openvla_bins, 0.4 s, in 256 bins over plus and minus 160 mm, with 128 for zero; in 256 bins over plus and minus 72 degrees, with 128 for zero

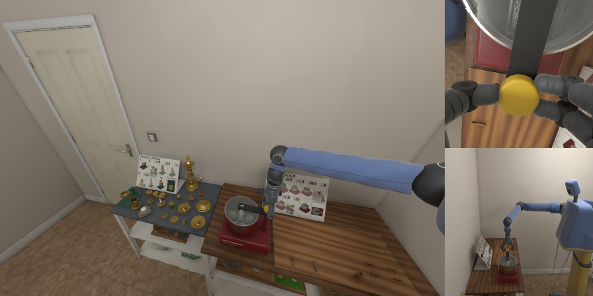R 250 345 823, 0 87 50, 12 -49 86, 34, tips 0 -30 159, 15 26 160, -15 27 160. Base. Camera 1772, 0 -87 -50

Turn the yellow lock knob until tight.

128 127 128 128 128 128 60 128 114 134 128 140 133 128 139 133 128 128 128
